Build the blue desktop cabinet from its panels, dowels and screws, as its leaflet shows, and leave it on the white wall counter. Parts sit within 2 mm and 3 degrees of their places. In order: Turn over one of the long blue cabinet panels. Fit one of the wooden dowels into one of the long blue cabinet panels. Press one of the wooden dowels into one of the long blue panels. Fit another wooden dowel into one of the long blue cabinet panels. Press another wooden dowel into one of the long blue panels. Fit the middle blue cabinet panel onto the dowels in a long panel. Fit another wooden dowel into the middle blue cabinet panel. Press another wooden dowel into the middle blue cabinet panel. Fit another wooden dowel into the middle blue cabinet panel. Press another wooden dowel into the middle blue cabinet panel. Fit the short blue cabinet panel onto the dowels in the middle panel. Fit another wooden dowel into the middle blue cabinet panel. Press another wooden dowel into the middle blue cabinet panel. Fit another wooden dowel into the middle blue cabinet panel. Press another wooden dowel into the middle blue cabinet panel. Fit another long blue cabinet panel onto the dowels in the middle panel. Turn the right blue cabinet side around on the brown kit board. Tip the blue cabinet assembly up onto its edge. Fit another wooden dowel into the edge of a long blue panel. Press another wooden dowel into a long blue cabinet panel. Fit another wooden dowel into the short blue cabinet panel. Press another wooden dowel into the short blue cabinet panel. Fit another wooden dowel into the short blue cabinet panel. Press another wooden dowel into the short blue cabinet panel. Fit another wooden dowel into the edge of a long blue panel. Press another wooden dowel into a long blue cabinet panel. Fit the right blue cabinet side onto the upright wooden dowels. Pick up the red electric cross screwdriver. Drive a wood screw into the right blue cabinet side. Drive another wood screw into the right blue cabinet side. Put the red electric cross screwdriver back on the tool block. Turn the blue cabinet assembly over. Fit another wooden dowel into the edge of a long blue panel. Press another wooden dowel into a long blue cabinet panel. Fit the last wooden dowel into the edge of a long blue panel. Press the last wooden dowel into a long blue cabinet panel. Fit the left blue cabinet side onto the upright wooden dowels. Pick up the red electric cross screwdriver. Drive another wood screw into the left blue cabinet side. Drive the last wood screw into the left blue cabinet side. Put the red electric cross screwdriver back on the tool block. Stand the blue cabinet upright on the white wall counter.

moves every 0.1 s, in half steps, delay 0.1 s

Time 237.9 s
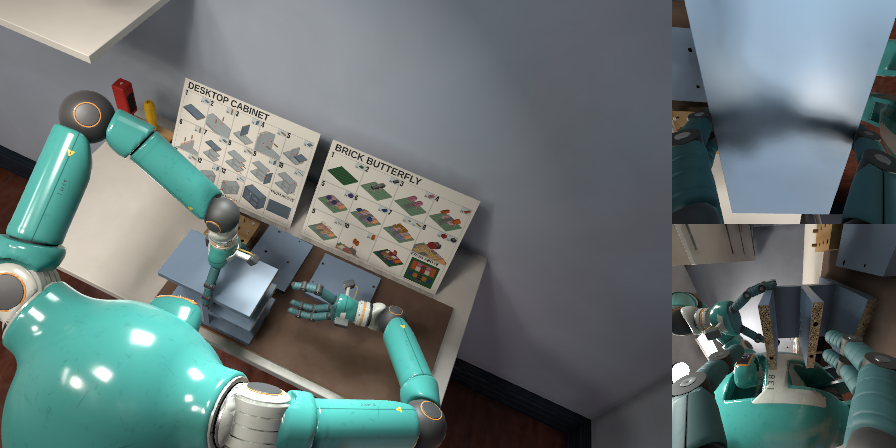C554 R514784402402500519500600501085t500447646i512549647m488549647e576754322 L472780410500600498459498409126t500580642i512425645m488425645e412680430

Rt500507500i500489500m500488500 Lt500502499i500499500m500499500
Rt500508500i500489500m500488500 Lt500503500i500498500m500498500
Rt500509500i500488500m500488500 Lt500503499i500497499m500497499
Rt500509500i500488500m500488500 Lt500505497i500493496m500493496
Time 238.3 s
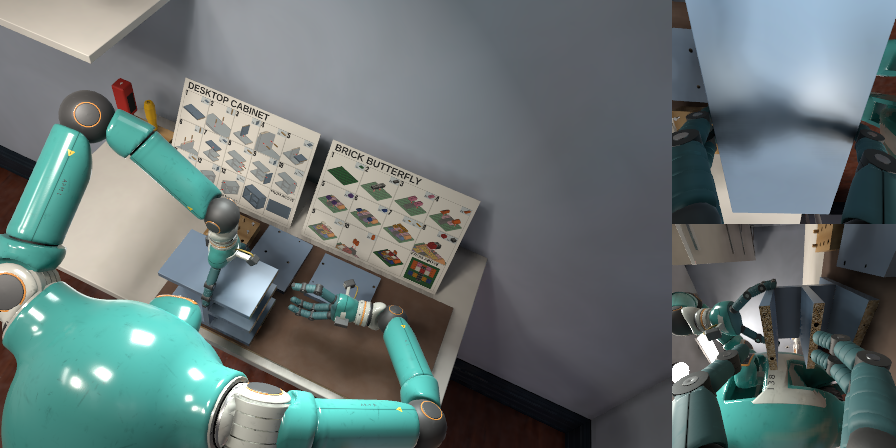C554 R515784402402500519500600501064t500455646i512536647m488535647e576754322 L472780410500600499459499409126t500584641i512421644m488422644e412680429

Rt500510500i500488500m500493500 Lt500502498
Rt500512500i500494500m500494500 Lt500500499i500497498m500497498
Rt500512500i500495500m500496500 Lt500498501
Rt500502500m500498500 Lt500498501i500501500
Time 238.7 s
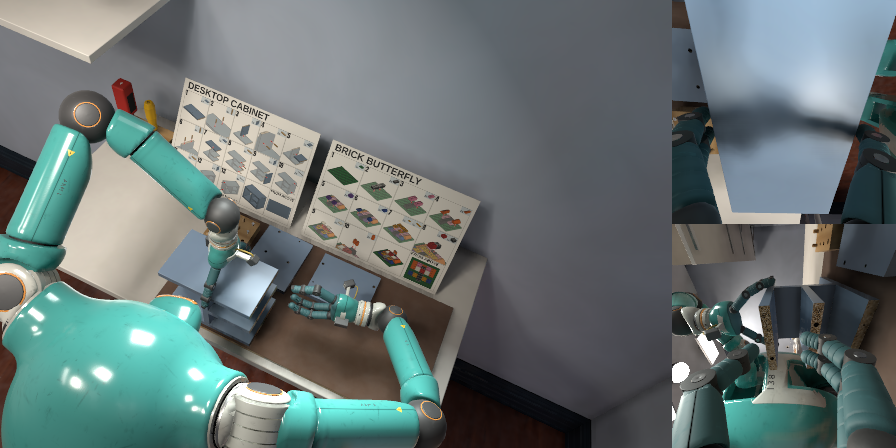C554 R515784402402500519500600501043t500465646i512525647m488526647e576754322 L472779410500600499459499409126t500586639i512416641m488416641e412680429

Rt500508498i500491498m500491498
Rt500504500i500499500m500499500 L500498500t500499501m500501501
Rt500509498i500495498m500495498 L500490500
Rt500502501i500503501m500503501 L500480500
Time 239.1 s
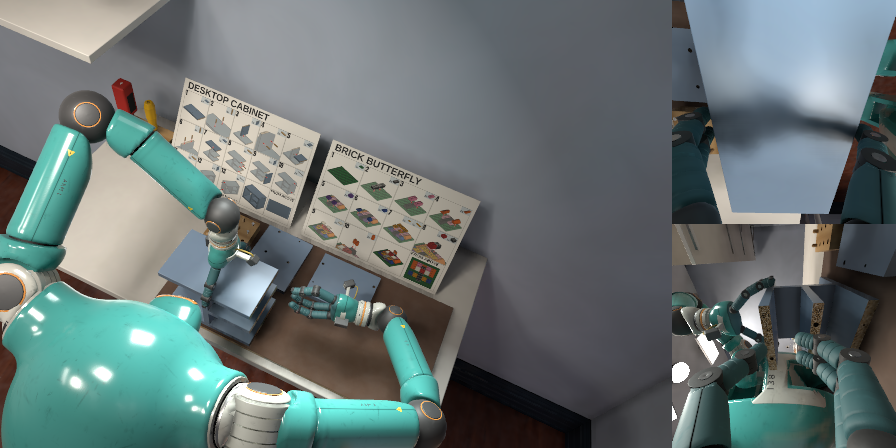C554 R515784402402500519500600501029t500474645i512520646m488520646e576754322 L472779410500600499459499409126t500584640i512417641m488417641e412680429

Ri500503500 L500486500
Rm500503501 L500496500i500500501
Ri500502500
hold
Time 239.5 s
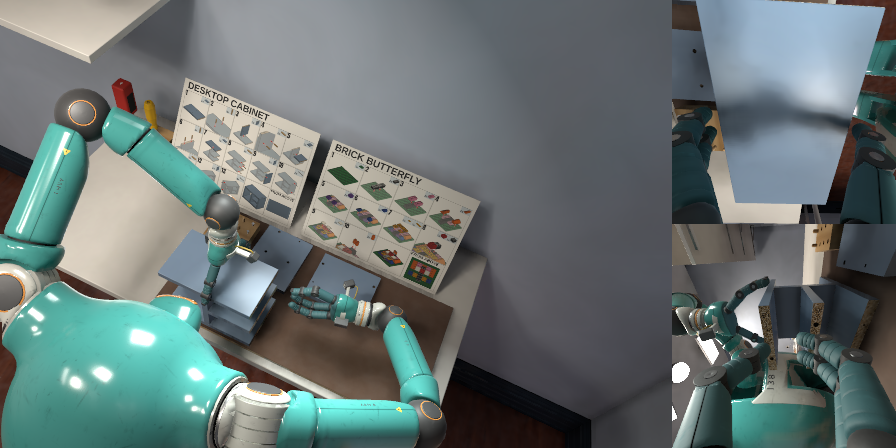C554 R514784402402500519500600501029t500476646i512522646m488522647e576754322 L472777410500600499459499409126t500584641i512417641m488417642e411679429

Li500501500
hold
L500502500
L500504500
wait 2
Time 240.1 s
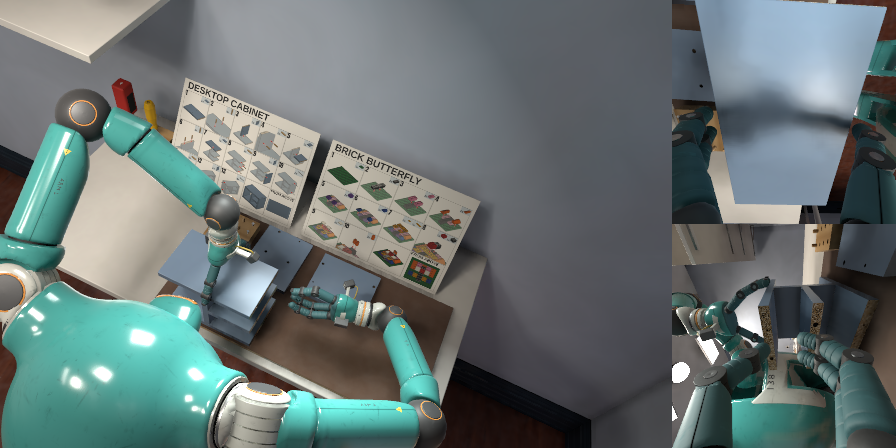C554 R515784402402500519500600501030t500476646i512523646m488523647e576754322 L472777410500600499459499409126t500584641i512418642m488417642e411679429

hold
R488516492500506500500 L499472502500498500500t500490505i500508505m500511505
R474534483500514500500 L493442502500490500500t500487505i500511505m500515505e473470485
R464546474500520500500 L475420507501466498500t500488504i500512504e449452476
R460548473499522502500e498512474 L457410512500440500500t500493501i500511502m500510501e428446469
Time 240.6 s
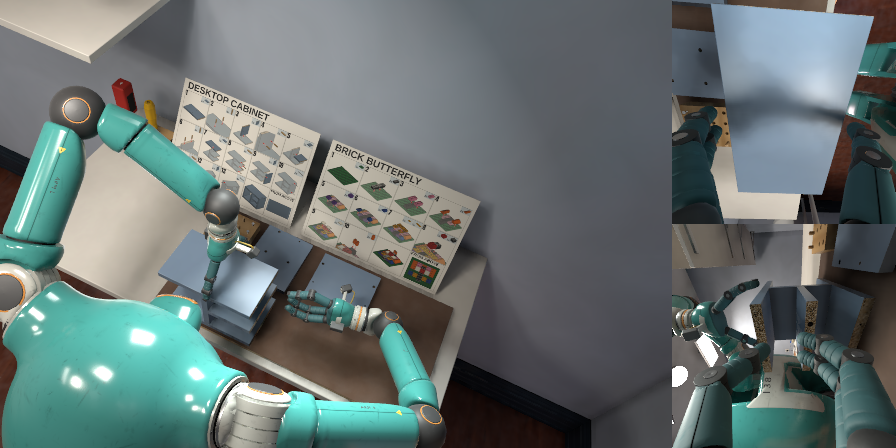C554 R511789400403500526500600501030t500476646i512523646m488523647e575756316 L471769410500600499465499406126t500574645i512425646m488428646e405673426

R465542479499520502500e494518465 L445412516500424500500i500513500m500512500e421450465
R475530486500516500500 L442418518500418500500i500512500m500511500e420454461
R485522489500510500500 L443436516499416502500t500495500i500511500m500511500
R492512493 L443454516499416502500t500490500i500512500m500511500e433488481
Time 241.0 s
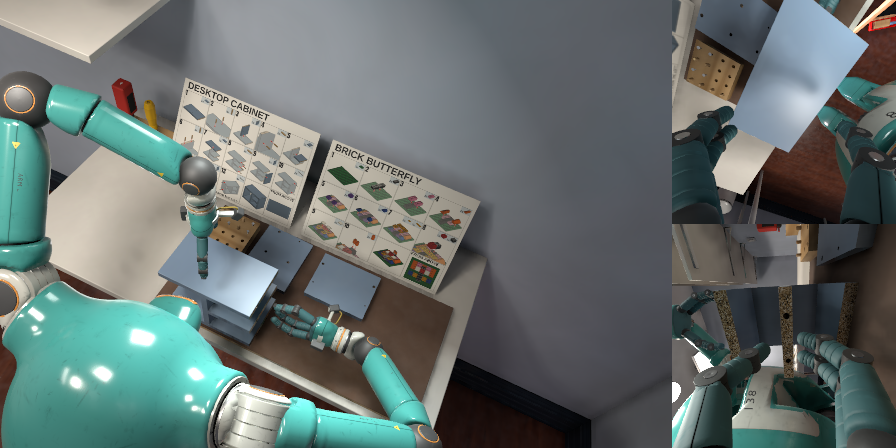C554 R505796396408499538499600500030t500476646i512523646m488523647e574759311 L461752413501600499514499401113t500569645i512439647m488440647e391665420

R496504499500502500500 L442476520500416500500t500489500i500512500m500511500e431510500
L442494520500414500500t500490500i500512500m500511500e436516503
R498502499 L442500520499414502500t500491500i500512500m500511500e442520503
L444500518501414503500t500491500i500512500m500512500e441522503
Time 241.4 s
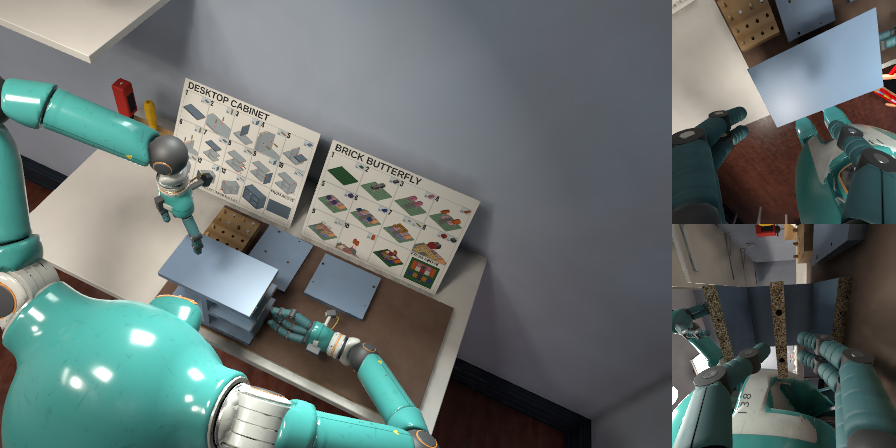C554 R503798396408499540499600500030t500476646i512523646m488523647e574760310 L448746417502600499571498429088t500558646i512453647m488453647e376665418

L444502518502414501500t500491500i500512500m500512500e439526500
L442500518500416500500t500490500i500512500m500512500e437530499
L440500519500416500500t500490500i500512500m500512500e439528494
L442500518500414500500t500490500i500512500m500512500e444532493
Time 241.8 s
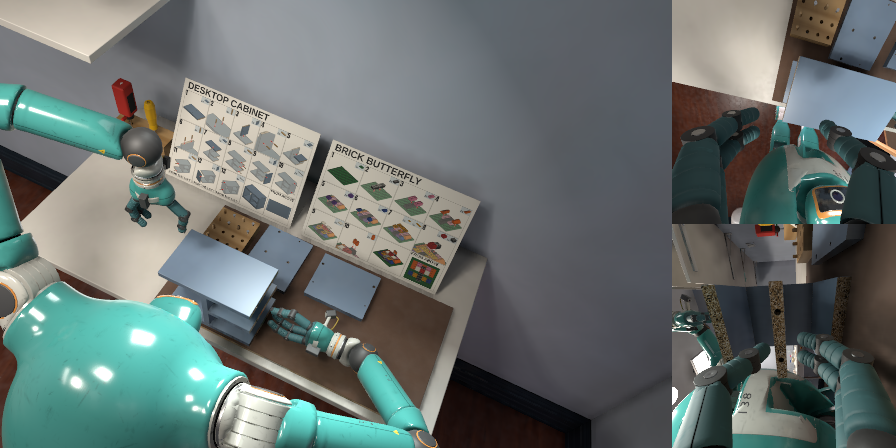C554 R503798396408499540499600500030t500476646i512523646m488523647e574760310 L436746421501600500599499486063t500547646i512467647m488467647e362671418

L444502518499414502500t500489500i500512500m500513500
L442502518499414502500t500488500i500512500m500512500
L442498518500414500500t500488500i500506500m500506500e444536485
L445500516500418500500t500488500i500505500m500504500
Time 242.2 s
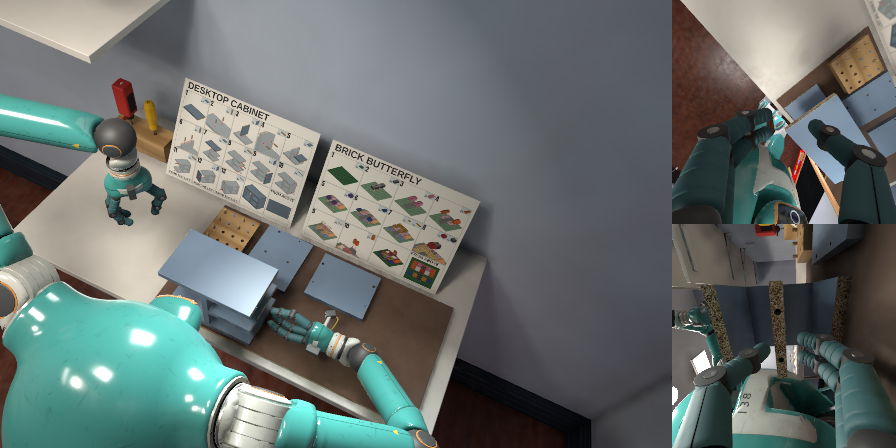C554 R503798396408499540499600500030t500476646i512523646m488523647e574760310 L423746425500600500588500548036t500534646i512481647m488481647e349677416

L452502514500430500500t500487500
L461500511500444500500t500497499i500504499m500504499
L472500508499460502500t500487495i500511496m500512496
L484500505499472502500t500496499i500501499m500501499
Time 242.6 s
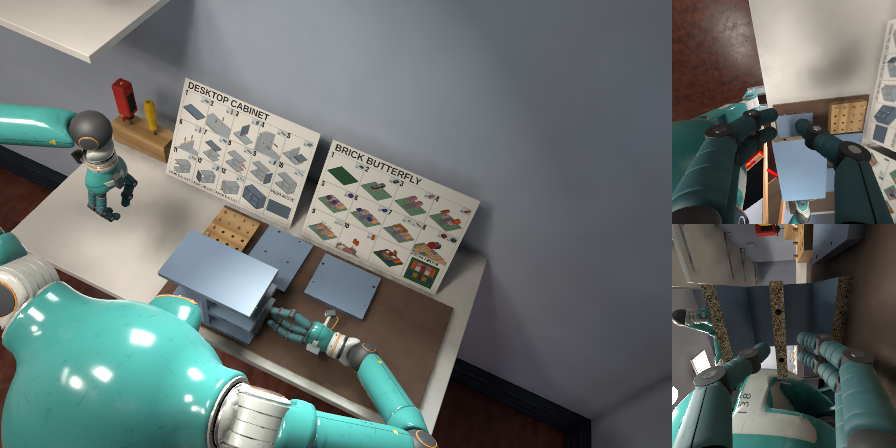C554 R503798396408499540499600500030t500476646i512523646m488523647e574760310 L412746428501600500551499586018t500521646i512486647m488485647e339685412

L492500504500486500500t500489497i500506498m500506498
L497500501502496501500t500502503i500494502m500494502
Lt500499500i500500501m500500499
Lt500503502i500495501m500495501
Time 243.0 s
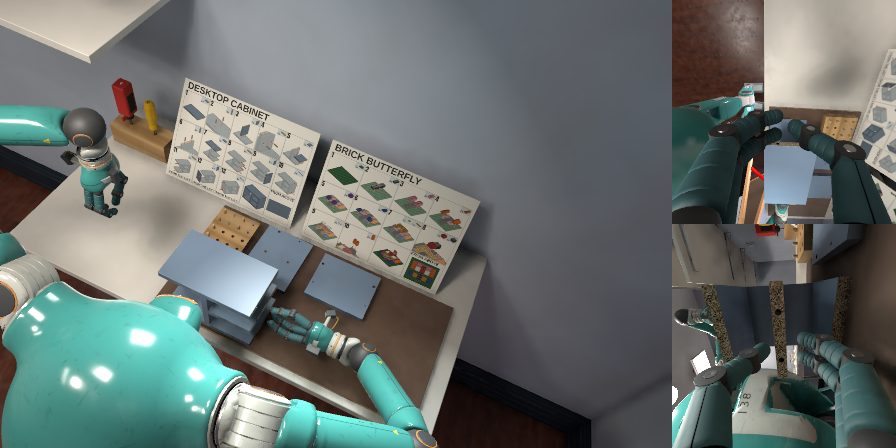C554 R503798396408499540499600500030t500476646i512523646m488523647e574760310 L410746429500600500539500592005t500513643i512491645m488491645e337686411

R497500501 Li500497501m500497501
R486496506
R471490514501500498500
R456490522
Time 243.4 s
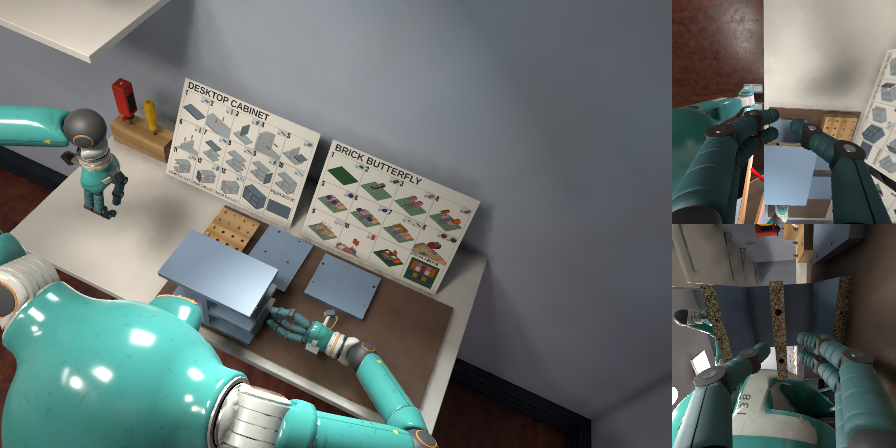C554 R502798396408499540499600500030t500476646i512523646m488523647e574761310 L410746429500600501540499592012t500515645i512486646m488486646e337686411

R444494526
R437498529
R439500527
R447500523
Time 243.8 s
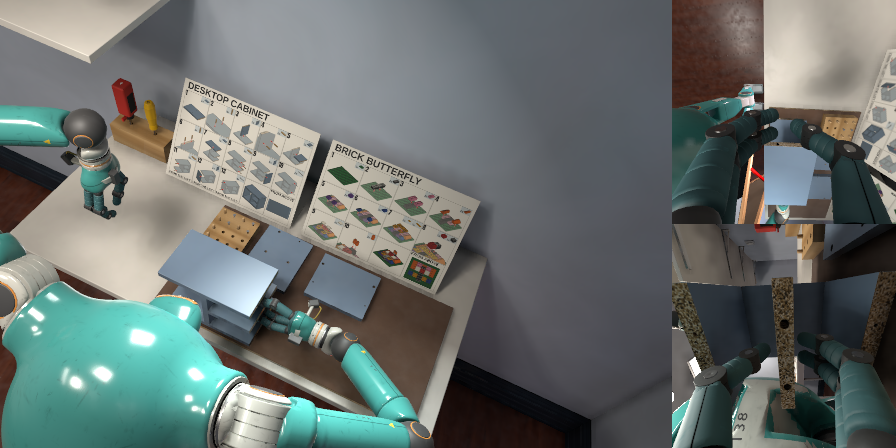C554 R489796402408500540500600500030t500476646i512523646m488523647e571767317 L410746429500600501540499592013t500516645i512486647m488486646e337686411

R459500519
R471500514
R481500509
R491500503
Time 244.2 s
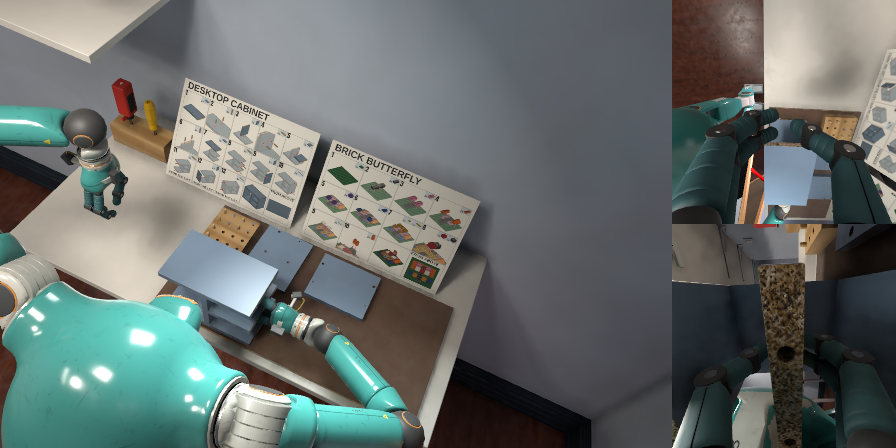C554 R481796406408500540500600500030t500476646i512523646m488523647e569769321 L410746429500600501540499592013t500516645i512486647m488486646e337686411

R497500501
hold
Rt500505500i500496500m500496500
Rt500512500i500489500m500488500
Ri500488500
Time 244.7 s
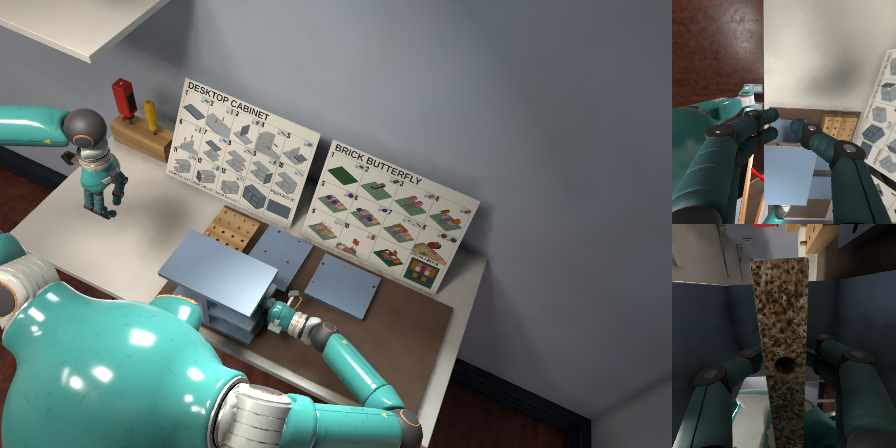C554 R480796406408500540500600500028t500477646i512522646m488522647e569770322 L410746429500600501540499592013t500516645i512486647m488486646e337686411

Rt500509497i500493498m500493498
Rt500519490i500486494m500485493
Rt500527484i500479490m500479489
Rt500525485
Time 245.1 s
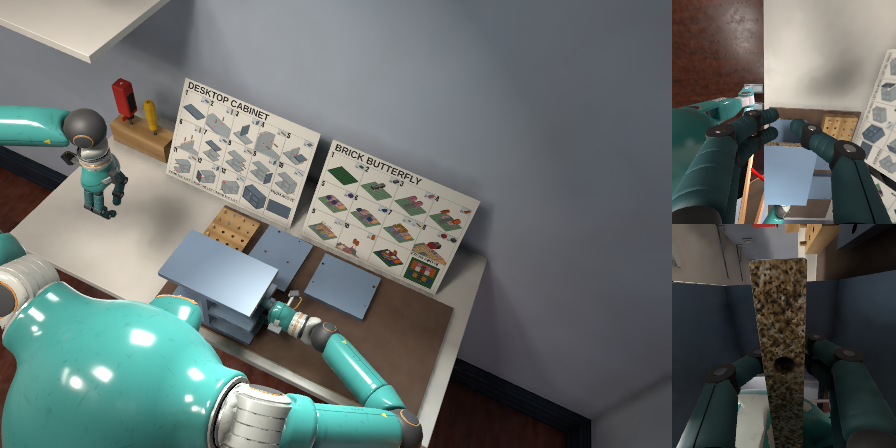C554 R480796406408500540500600500011t500487645i512515646m488515647e569770322 L410746429500600501540499592013t500516645i512486647m488486646e337686411

Rt500527484i500477489m500477489
Rt500528482i500476488m500476488
Rt500529482m500475488
hold
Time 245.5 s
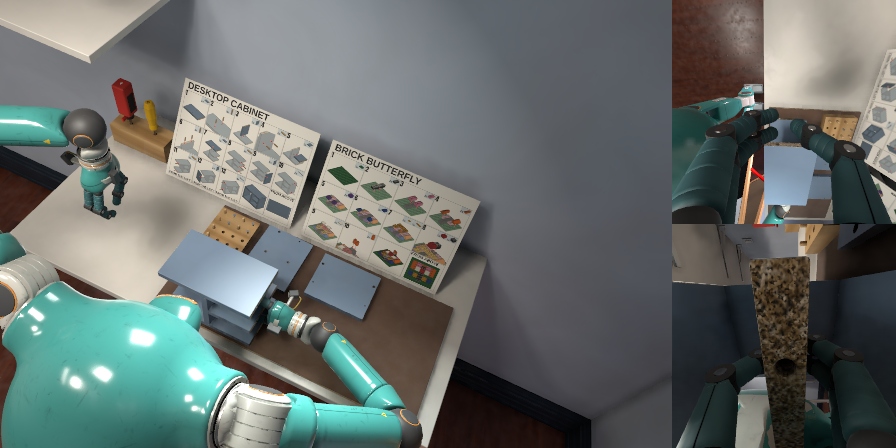C554 R480796406408500540500600500010t500488644i512514646m488514646e569770322 L410746429500600501540499592013t500516645i512486647m488486646e337686411

Ri500475487m500475487
Rt500523487i500481491m500480491
Rt500508497i500493498m500493498
Rt500499500i500501500m500501500
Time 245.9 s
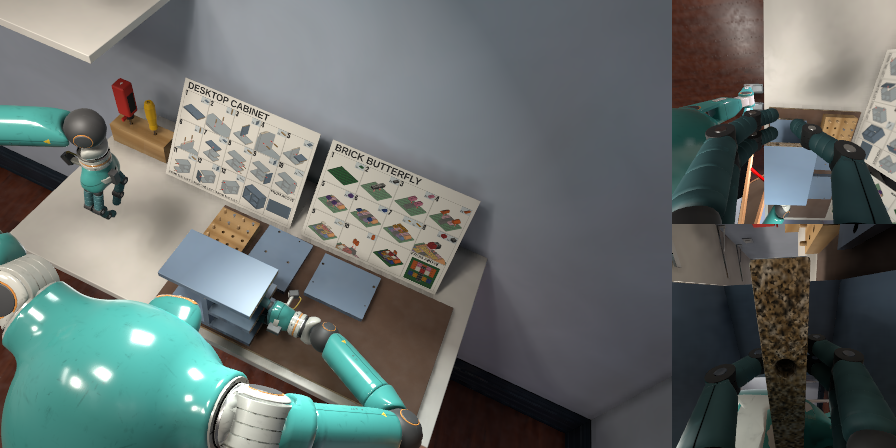C554 R480796406408500540500600500010t500488644i512514646m488514646e569770322 L410746429500600501540499592013t500516645i512486647m488486646e337686411

Rt500498500i500502500m500502500
Rt500497500i500503500m500503500
Rt500497500i500504500m500504500
Rt500492500i500506500m500506500
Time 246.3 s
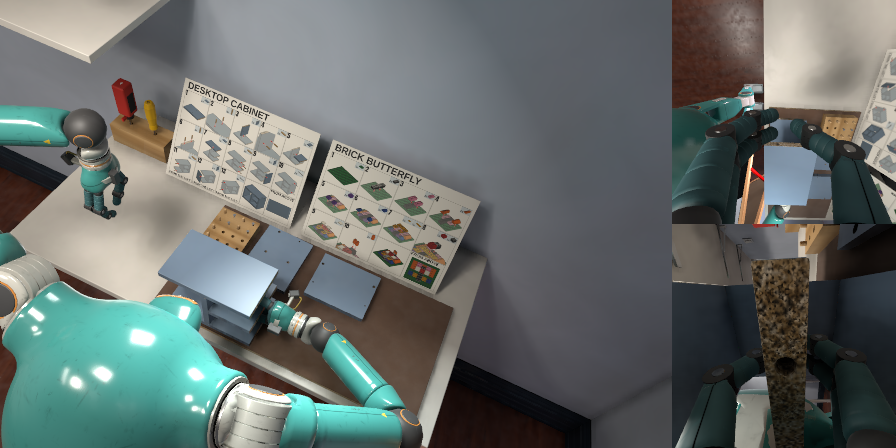C554 R480796406408500540500600500015t500485645i512517646m488517647e569770322 L410746429500600501540499592013t500516645i512486647m488486646e337686411

hold
Ri500503500
Rt500497501
hold
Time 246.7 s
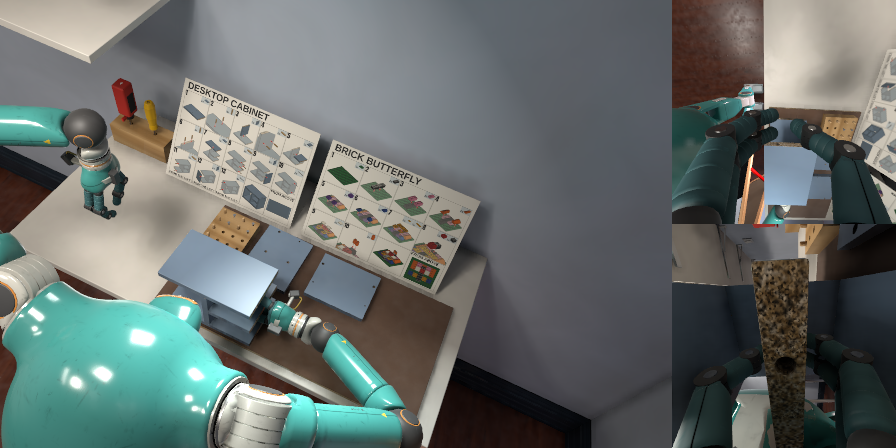C554 R480796406408500540500600500029t500477645i512523646m488523647e569770322 L410746429500600501540499592013t500516645i512486647m488486646e337686411

hold
R501500498
R508500496e505490497
R514500494e508488494 Le499506504
R512500495
hold
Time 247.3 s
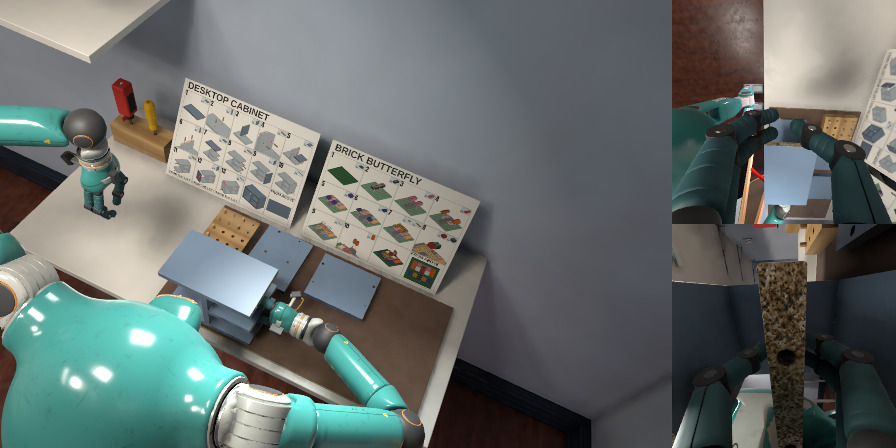C554 R481796405408500540500600500030t500476646i512523646m488523647e570768321 L410746429500600501540499592013t500516645i512486647m488486646e337686412

hold
hold
R519500491
R539500483
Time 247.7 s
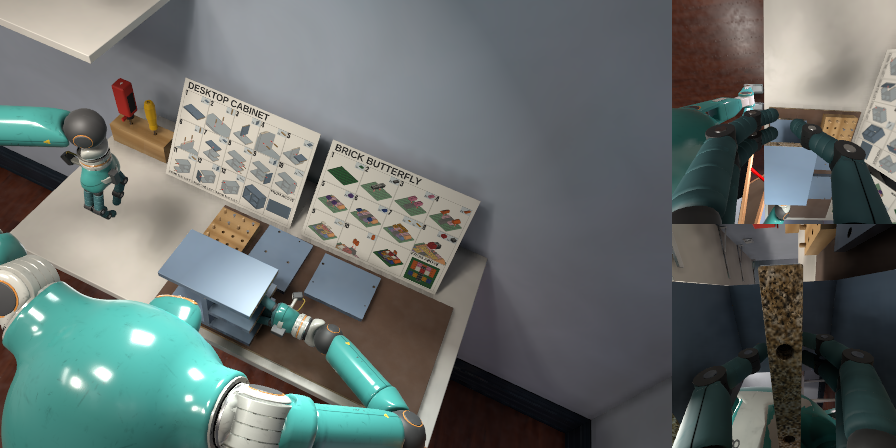C554 R482796405408500540500600500030t500476646i512523646m488523647e570768321 L410746429500600501540499592013t500516645i512486647m488486646e337687412

R558500474
R570496469498500499500t500496500i500504500m500504500
R571482474497500495500t500488500i500513500m500512500
R561464485497500491500t500480500i500520500m500520500
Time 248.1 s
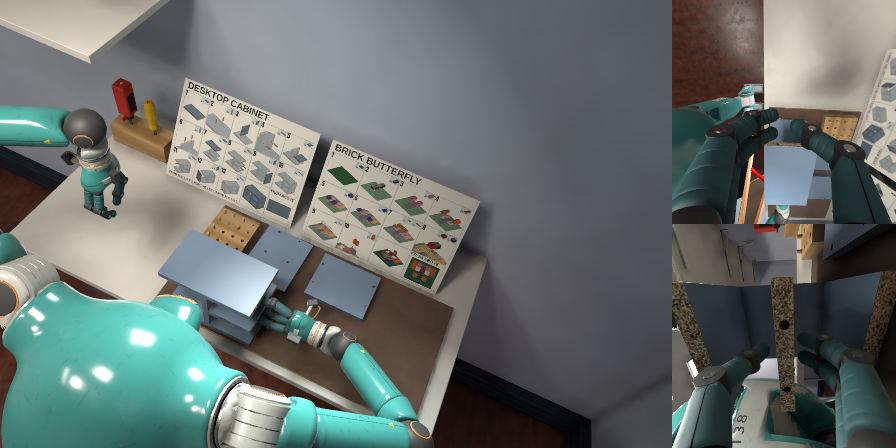C554 R496796399409501540501600499034t500474646i512525646m488525647e574760312 L410746429500600501540499592013t500516645i512486647m488486646e337687412

R537440503494500486500t500475500i500525500m500525500e525420493
R514424517491500482500t500473500i500527500m500528500e524410510
R502416526491500481500t500472499i500528499m500528499
R500416527492500479500t500476499i500527498m500527498
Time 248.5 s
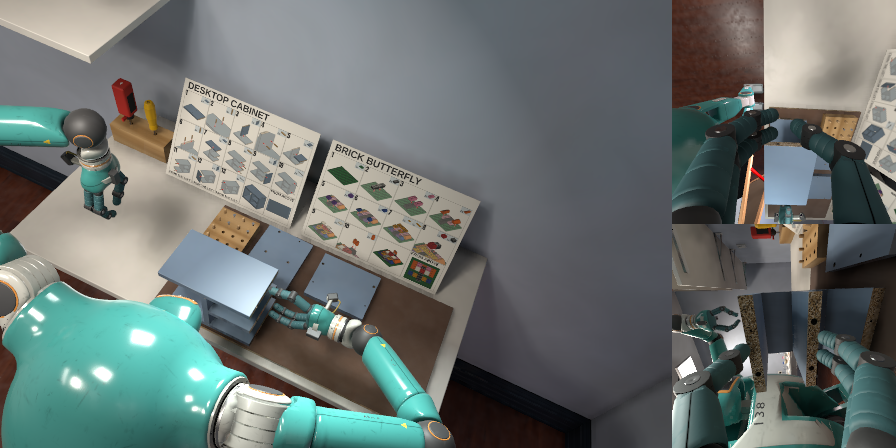C554 R503784400409512540511599495084t500449646i512549647m488550647e578747312 L410745429500600501540499592013t500516645i512486647m488486646e337686412

R500416527492500479500t500477494i500528492m500527492
R500418527490500478500t500482492
R501420532489500476500
R499428537486500471500t500493496
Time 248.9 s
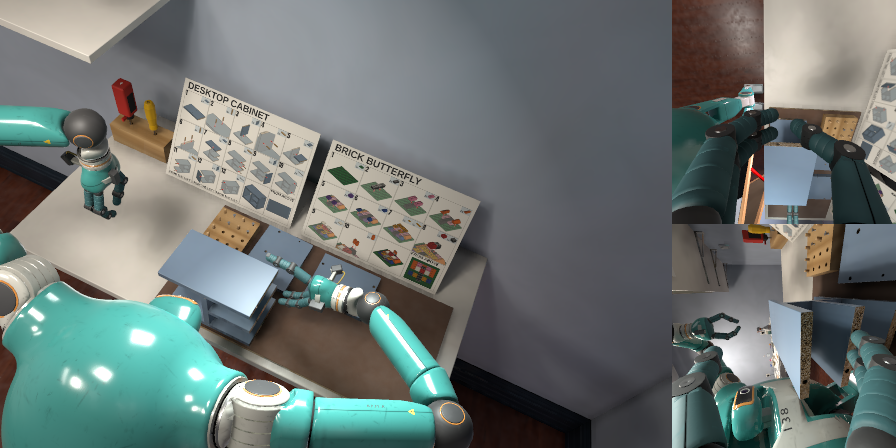C554 R503767406413529539527596489126t500420642i512582642m488581642e580729316 L410746429500600501540499592013t500516645i512486647m488486646e337686412

R498450546483500466500
R499472552483500461500
R498486554481500459500e481448582
R498492554481502459500e473448586
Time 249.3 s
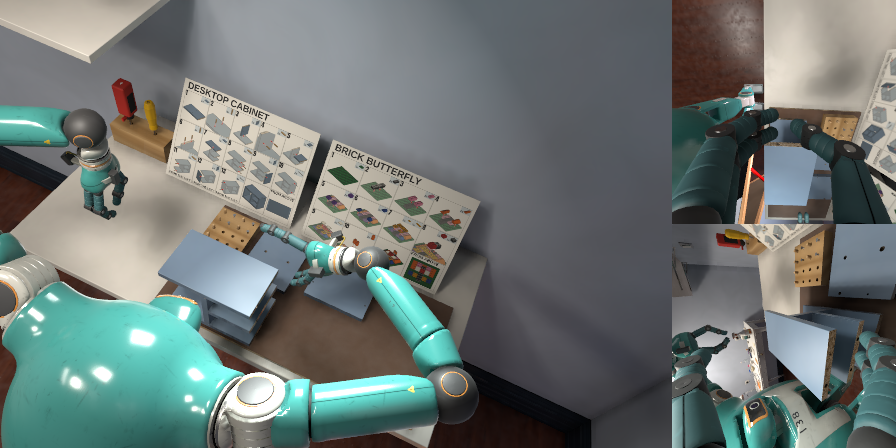C554 R503756415423555533550584478126t500412638i512586639m488586640e578716327 L410746429500600501540499592013t500516645i512486647m488486646e337686412

R496494553481502459500e466452588
R497496551482502457500e457452591
R497502551482500457500
R497512551481500459500
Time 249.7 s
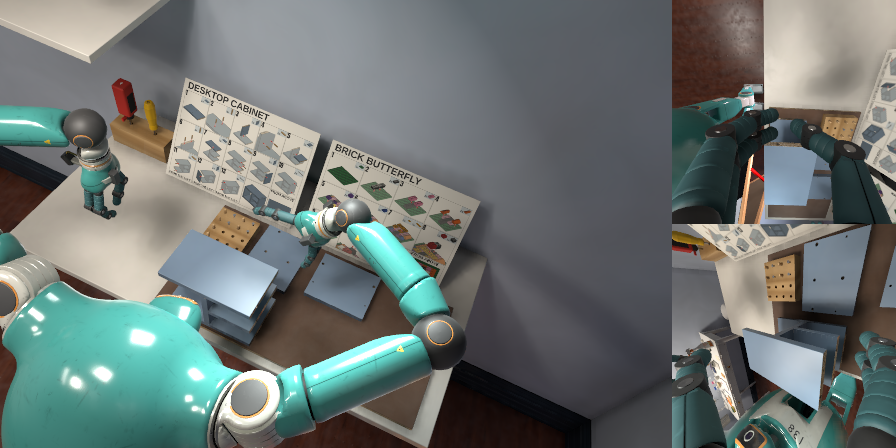C554 R503756426445580524574560468126t500412638i512586639m488586639e571705346 L410746429500600501540499592013t500516645i512486647m488486646e337686412

R496534547484500464500
R496558541487500467500
R498574533488500471500
R498578527491500476500
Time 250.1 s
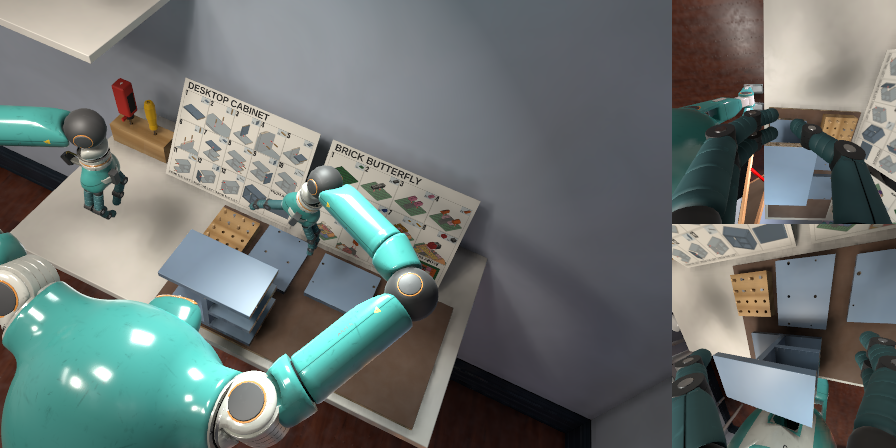C554 R503764436470595513587532462126t500412638i512586639m488586639e559701365 L410746429500600501540499592013t500516645i512486647m488486646e337687412

R497580524491500481500e459520552
R497580524491500481500
R498580527492500479500
R499580525492500479500
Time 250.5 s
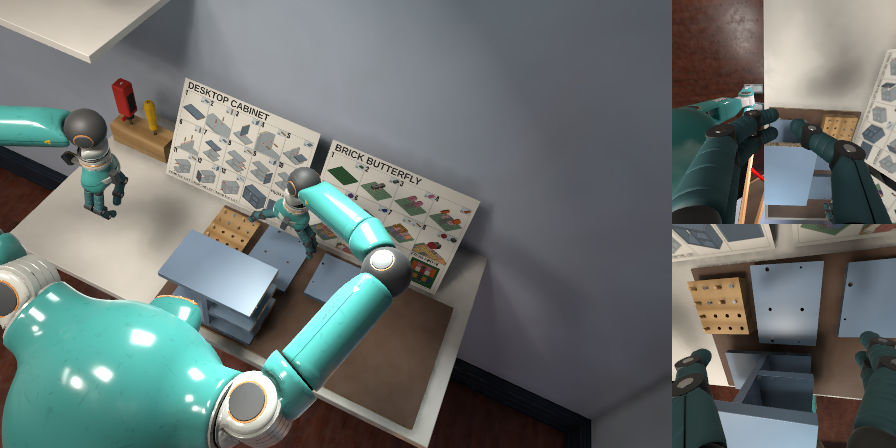C554 R503781441486599505591514461126t500412638i512586639m488586639e550706377 L410746429500600501540499592013t500516645i512486647m488486646e337687412

R498576518495500484500
R498568512495500488500
R500552508
R499540502
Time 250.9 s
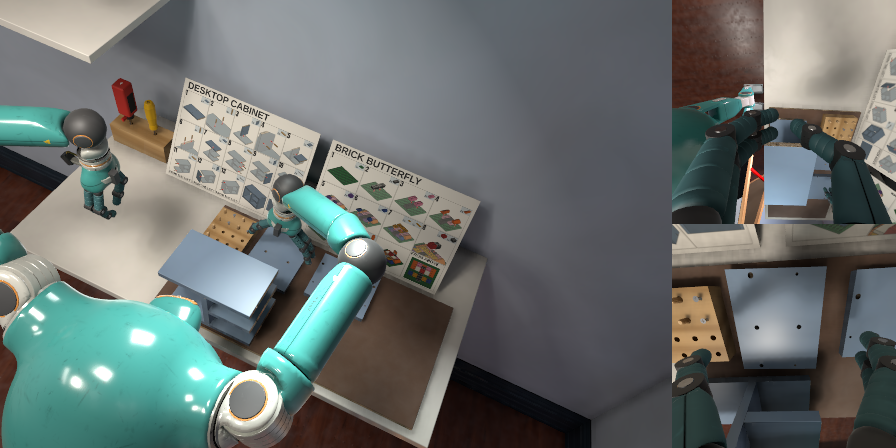C554 R503797446499600500592501460126t500412638i512586639m488586639e541714386 L410746429500600501540499592013t500516645i512486647m488486646e337687412

R500526500
R500516500
R500508500
R500504500
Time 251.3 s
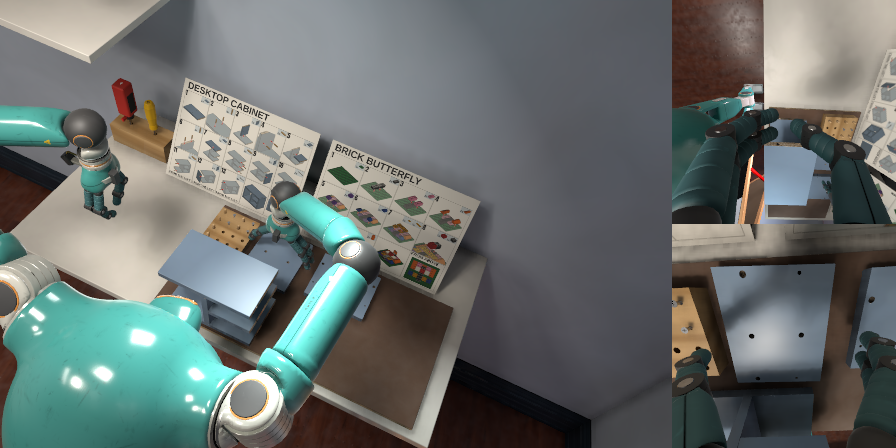C554 R503804446500600499592500460126t500412638i512586639m488586639e540718387 L410746429500600501540499592013t500516645i512486647m488486646e337687412

hold
hold
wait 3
R508500496499502496500
R517502493496504492500
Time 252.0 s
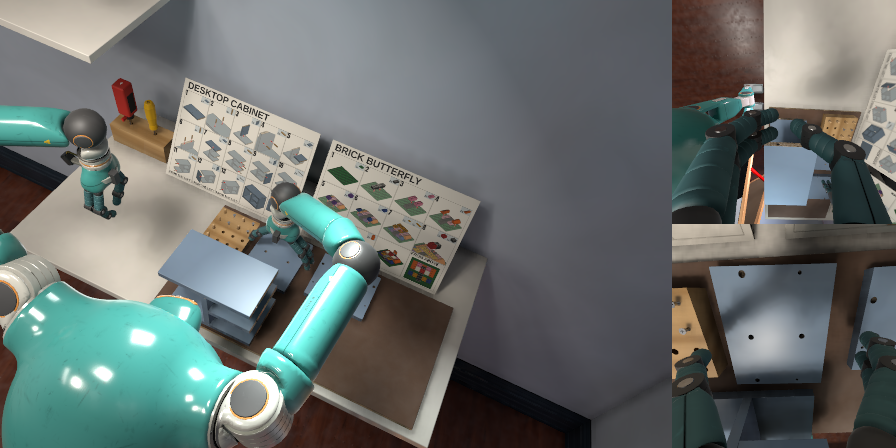C554 R503804446500600500592500460126t500412638i512586639m488586639e540719387 L410746429500600501540499592013t500516645i512486647m488486646e337687412

R524506489495504490500
R527510487495504488500
R519516491
R509520497499500496500
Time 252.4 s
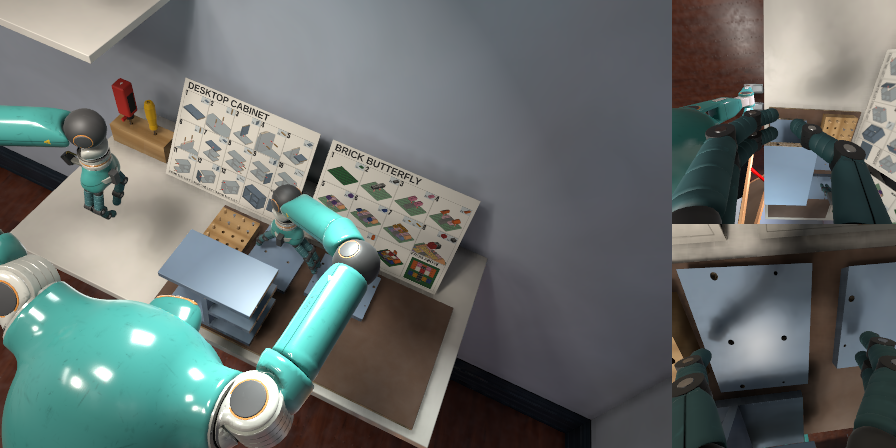C554 R508806444508600496590492457126t500412638i512586639m488586639e540718387 L410746429500600501540499592013t500516645i512486647m488486646e337687412

R503520499
R499512502
hold
R500502500
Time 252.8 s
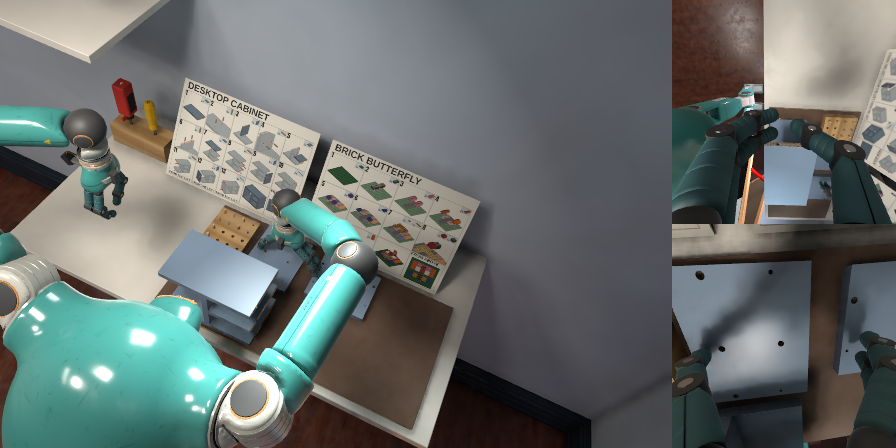C554 R509809444509600496590491458126t500412638i512586639m488586639e539720387 L410746429500600501540499592013t500516645i512486647m488486646e337687412

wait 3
R500502500
R500506500
R500508500
R500508500
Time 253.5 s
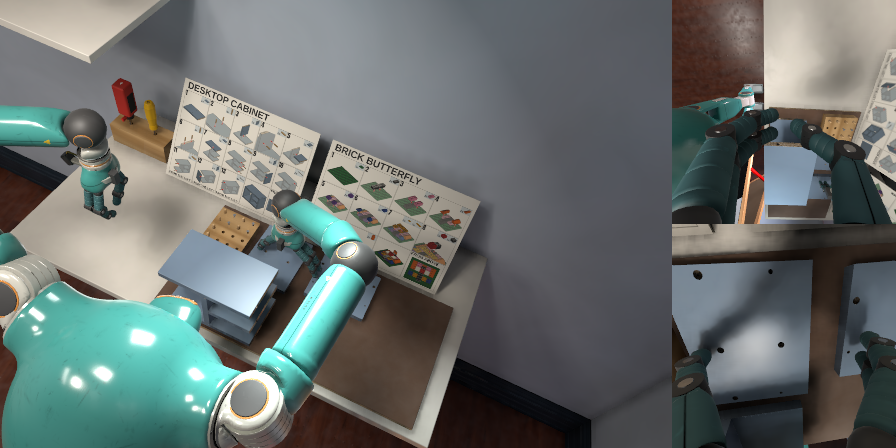C554 R509811443509600496590491458126t500412638i512586639m488586639e539721388 L410746429500600501540499592013t500516645i512486647m488486646e337687412

R500508500
R500510500
Rt500501501
Rt500502501
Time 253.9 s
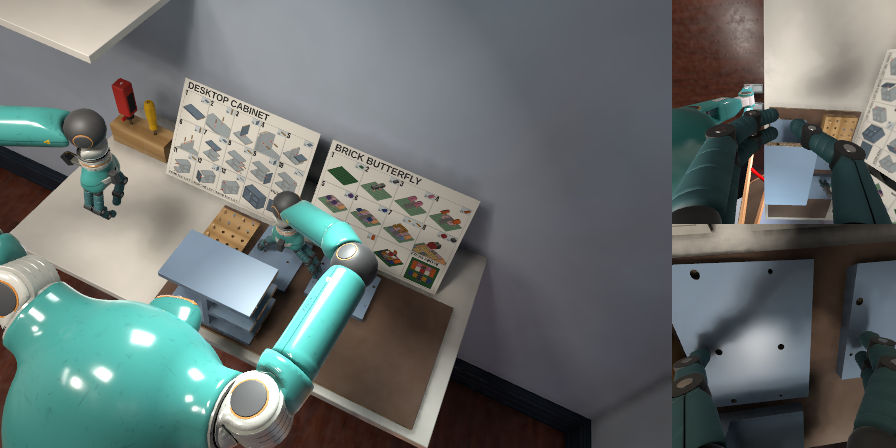C554 R509811444508600497590492458126t500411637i512586639m488586639e539721387 L410746429500600501540499592013t500516645i512486647m488486646e337687412

hold
hold
R503506497
R508506496497502497500t500503502
R511506493
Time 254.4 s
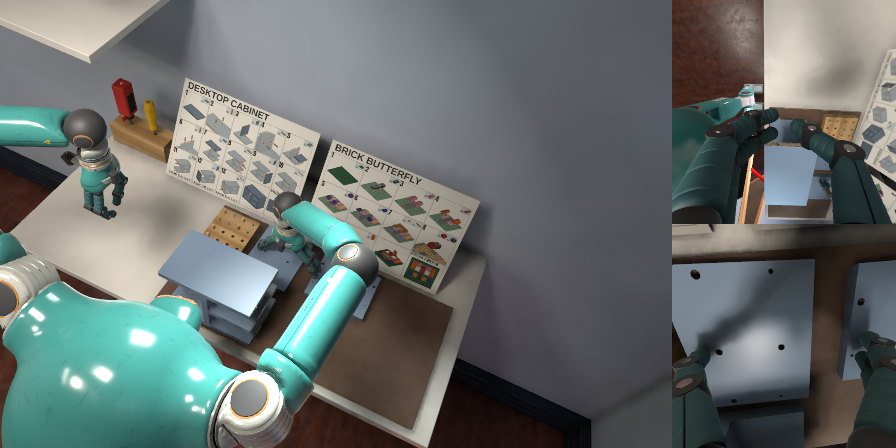C554 R509811444507600497590492458126t500411637i512586639m488586639e540721387 L410746429500600501540500592013t500516645i512486647m488486646e337687412

R515504492
R515504492t500505504
R513506493t500506504
Rt500507504
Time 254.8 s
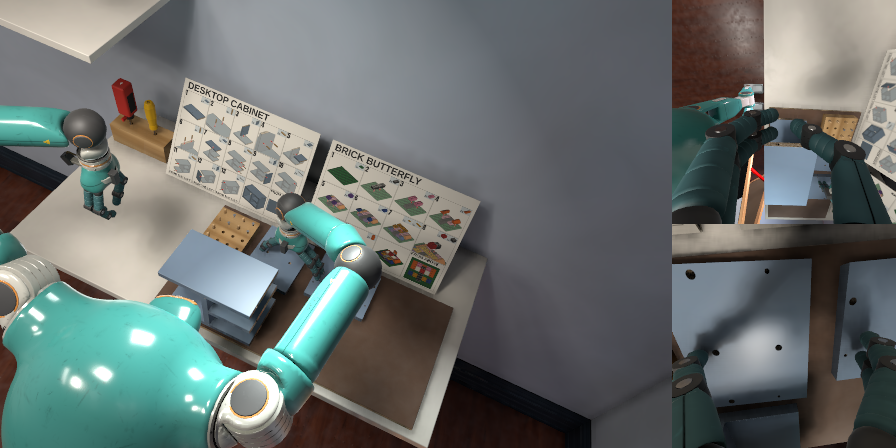C554 R511812442507600497590492457126t500410636i512586639m488586639e541721386 L410746429500600501540499592013t500516645i512486647m488486646e337687412

Rt500508504
hold
Rt500508505
Rt500509505
R503494499
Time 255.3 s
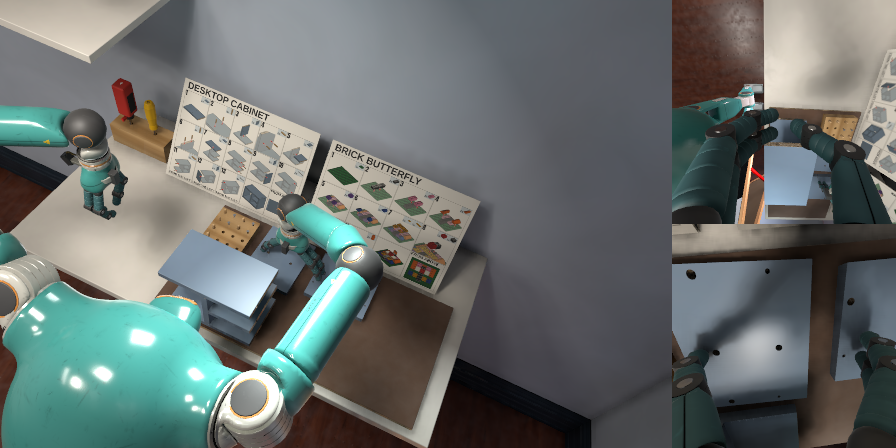C554 R511812442507600497590493457126t500411637i512586639m488586639e542721386 L410746429500600501540499592013t500516645i512486647m488486646e337687412

R500470500495498494500
R485452508498498499500t500507504
R461444519504500508500t500499500
R459468519505500510500t500495497
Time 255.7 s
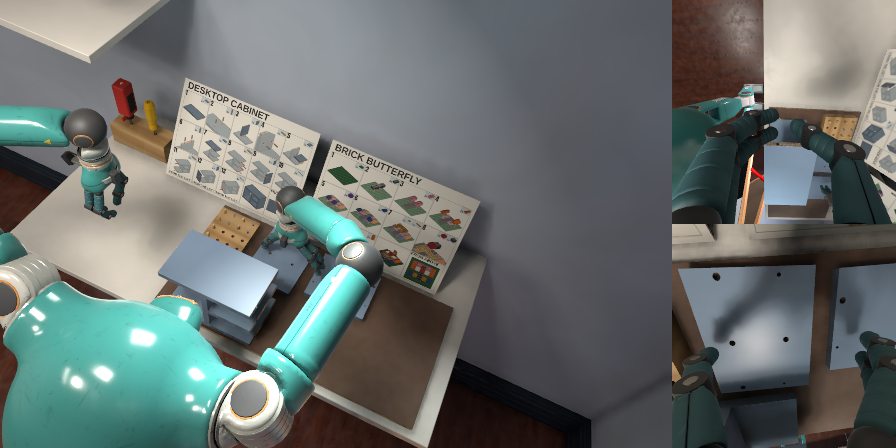C554 R509804443507600496590493458126t500419642i512586639m488586639e541718386 L410746429500600501540499592013t500516645i512486647m488486646e337687412

R474506511502500507500t500494497
R491528503
R497524501t500498499
R499512502
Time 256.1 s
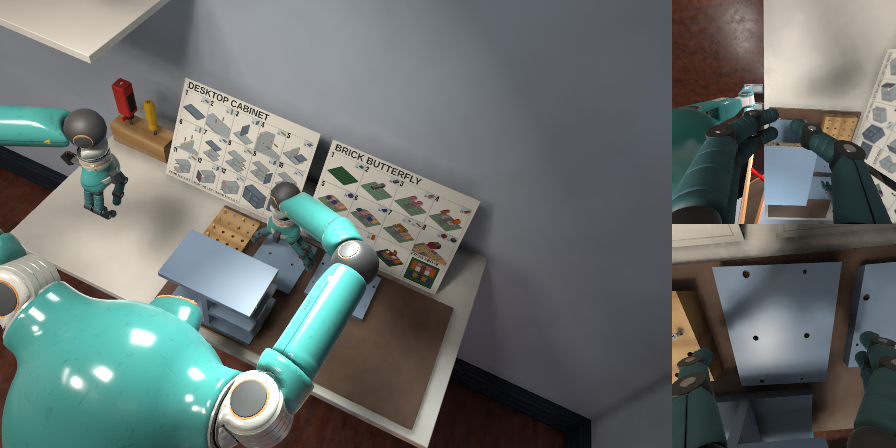C554 R504805446502600498591497458126t500413639i512586639m488586639e539719387 L410746429500600501540500592013t500516645i512486647m488486646e337687412

R500506500
hold
hold
hold
R500514500503502503500
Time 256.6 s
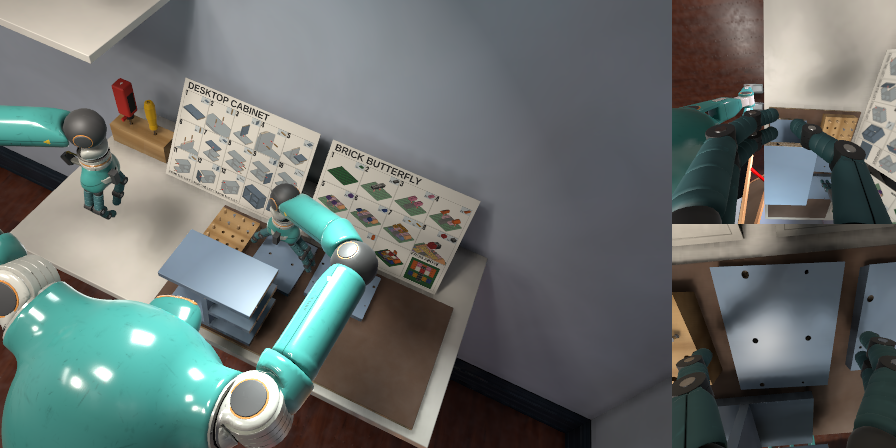C554 R504806446502600498590497458126t500413638i512586639m488586639e539720388 L410746429500600501540499592013t500516645i512486647m488486646e337687412

R498528499505502506500
R500536500
R500534500
R500528500
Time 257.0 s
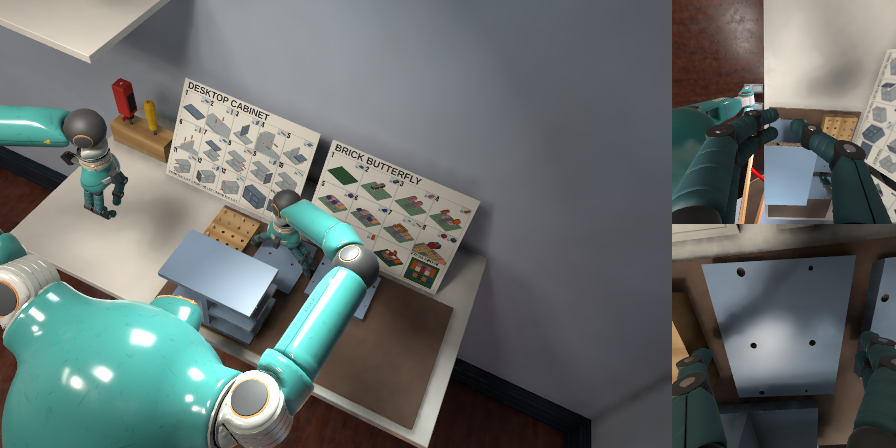C554 R504811446500600500590500457126t500413638i512586639m488586639e540723387 L410746429500600501540499592013t500516645i512486647m488486646e337687412

R500520500
hold
hold
Rt500506504i500495503m500496503
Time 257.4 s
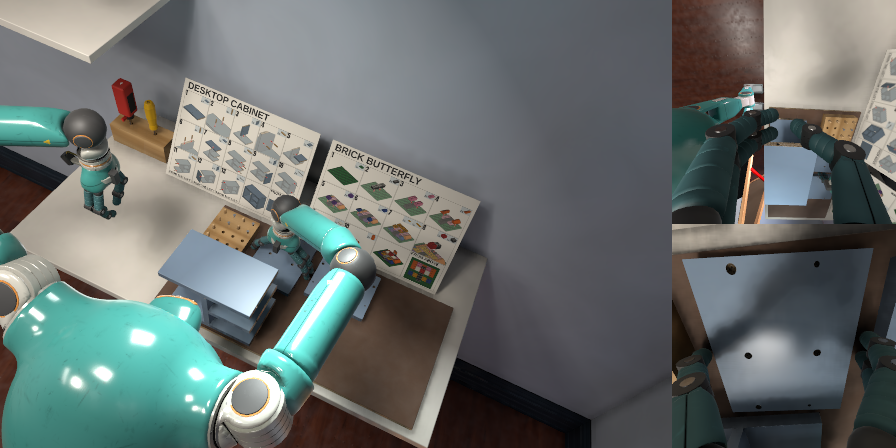C554 R504816446500600500590500457126t500413638i512586639m488586639e539726388 L410746429500600501540499592013t500516645i512486647m488486646e337687412

Rt500513507i500488507m500488507
Rt500513507i500488507m500488507
Rt500511504i500489505m500487505
Rt500498499i500500499m500499500
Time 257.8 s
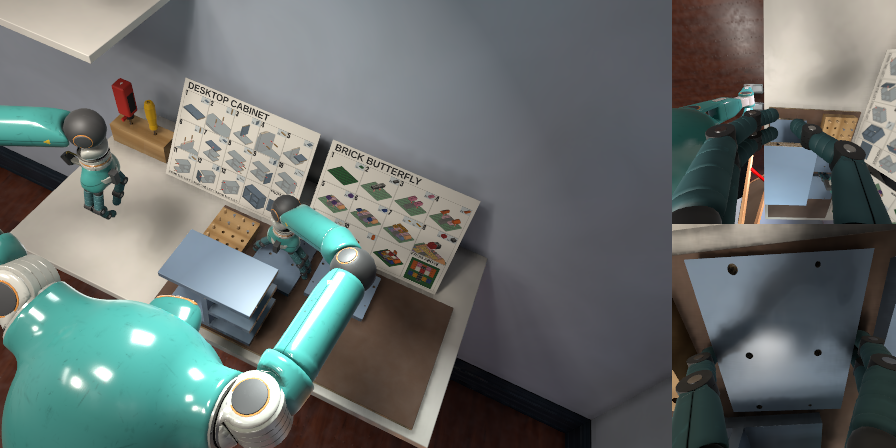C554 R504815446500600500590500457126t500421643i512579644m488579644e539726388 L410746429500600501540499592013t500516645i512486647m488486646e337687412

Rt500508503i500492503m500492503
Rt500521507i500484506m500484506
Rt500531508i500477507m500476507
Rt500529507
R500504500t500531507i500474507m500474507
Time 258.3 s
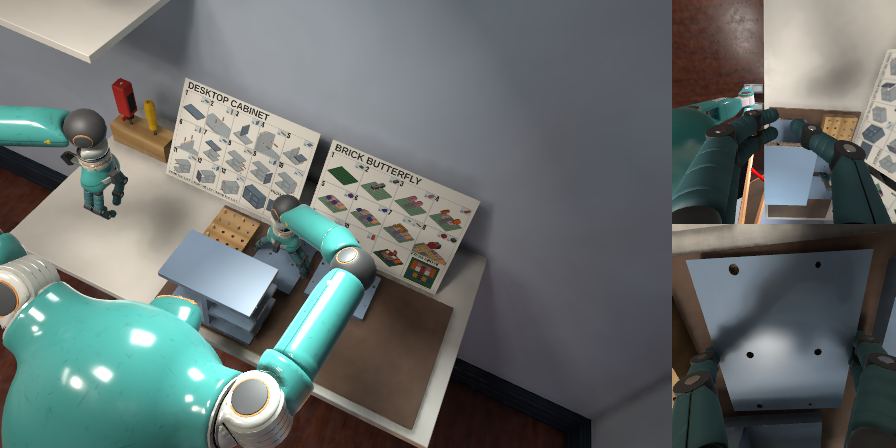C554 R504815446500600500590500457126t500423644i512576645m488576645e539726388 L410746429500600501540499592013t500516645i512486647m488486646e337687412

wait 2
R500480500
R503454499
R519432493502490501500
R539430483500478500500
